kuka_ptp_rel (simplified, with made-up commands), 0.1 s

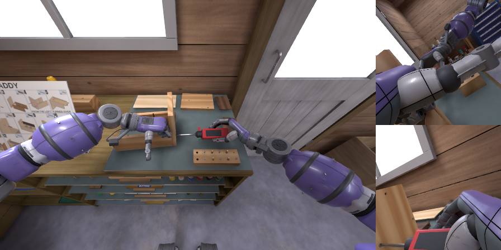R joints 37 55 -38 107 131 -13 -27, 478 -104 88, 9 87 -48, 94 8 32, 36, tips 8 18 124, 21 68 124, 4 70 124, -12 72 121. L joints 69 52 -60 99 118 -47 -70, 456 78 73, 6 -42 -90, -8 90 -43, 5, tips 123 -19 41, 20 -42 64, 4 -37 58, -9 -37 58. Torso joints 440. Base. Head 0 49. Camera 159 0 500, 66 0 -75, 0 -100 0

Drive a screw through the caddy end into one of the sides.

R: PTP_REL {A1 0.22, A2 -0.06, A3 -0.34, A4 0.05, A5 -0.18, A6 0.24, A7 0.18}
R: GRIP(21.3)
L: PTP_REL {A1 0.04, A2 -0.09, A3 -0.01, A4 -0.06, A5 -0.04, A6 -0.01, A7 0.05}
L: GRIP(6.3)
L: SET_middle({middle_x 1.3, middle_y 0.1, middle_z -1.2})
L: SET_ring({ring_x -1.2, ring_y -1.2, ring_z 1.2})
